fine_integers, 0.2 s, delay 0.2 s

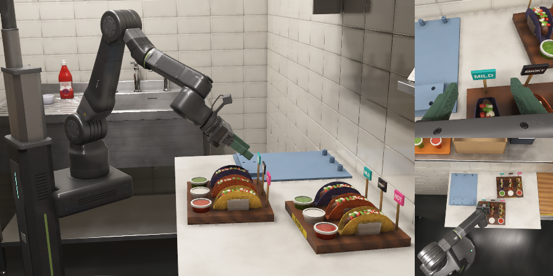R 261 -642 128, 61 -46 -64, -60 -80 0, 75. Base. Camera -702 -1663 561, 60 75 -27, 78 -63 -2
26098,-64155,12835,24948,-8274,11641,7473,0,0,0

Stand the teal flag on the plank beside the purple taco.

21366,-60683,17245,24964,-8272,11622,10973,-4,-4,1
